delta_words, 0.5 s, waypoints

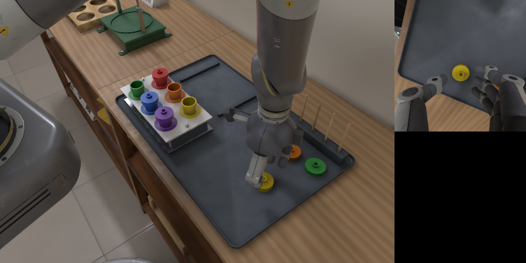R 119 625 461, -1 100 0, 50 1 86, 57, tips 0 -41 175, 30 39 178, 0 39 178, -30 39 178. Camera 690, -4 73 68, 100 6 0

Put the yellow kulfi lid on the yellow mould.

R right 2 down 38 near 1 tipaway 0 open 1t500500500i500500500m500500500r500500500
